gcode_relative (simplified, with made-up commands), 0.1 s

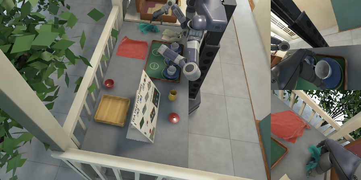R 363 -286 151, 0 0 -100, 100 0 0, 62, tips 15 -6 124, 15 99 125, 6 44 74, -10 40 66, -21 39 60. L 177 217 116, 0 0 -100, 79 61 0, 96, tips 15 12 123, 24 -106 124, 7 -106 125, -10 -40 66, -22 -39 60. Base. Camera 321 1305 1270, 9 -57 -82, -99 -15 0

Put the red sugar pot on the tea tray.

T1 G91 G1 X0.0 Y0.0 Z0.0 A0.0 B0.0 C0.0 S61.7
T2 G91 G1 X2.1 Y-0.8 Z1.0 A-0.5 B-0.1 C1.0 S96.0
